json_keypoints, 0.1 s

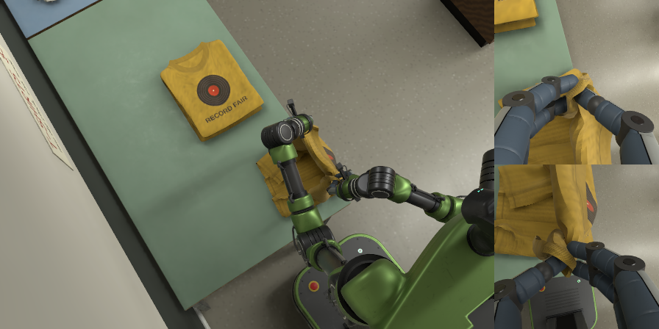R 372 -40 1042, 44 -19 -88, -7 -98 18, 0, tips 0 -17 143, 12 -1 144, -12 1 145. L 614 -54 1043, 35 -31 -88, -39 -91 16, 0, tips 0 5 144, 12 -7 147, -12 -10 145. Base. Camera 162 461 2715, 24 -16 -96, -59 -81 -1
{"right": {"points": [319.0, -17.2, 1146.8, 372.4, -30.3, 1039.7, 371.1, -50.0, 1043.3], "thumb": [0.0, -17.2, 143.0], "index": [11.5, -0.9, 144.3], "middle": [-11.5, 0.5, 144.7]}, "left": {"points": [571.4, -16.9, 1148.6, 609.8, -63.5, 1044.4, 617.7, -45.4, 1041.1], "thumb": [0.0, 5.2, 144.3], "index": [11.5, -6.8, 147.5], "middle": [-11.5, -9.7, 144.8]}, "base": [0.0, 0.0, 0.000]}

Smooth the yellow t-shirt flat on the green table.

{"right": {"points": [325.0, 6.9, 1136.6, 373.9, -4.4, 1027.1, 372.6, -24.6, 1030.5], "thumb": [0.0, -0.1, 135.7], "index": [11.5, -13.9, 136.9], "middle": [-11.5, -13.4, 137.2]}, "left": {"points": [576.6, 6.7, 1136.3, 611.0, -39.3, 1030.5, 619.1, -21.3, 1027.2], "thumb": [0.0, -16.6, 132.2], "index": [11.5, 14.2, 136.7], "middle": [-11.5, 3.9, 139.1]}}
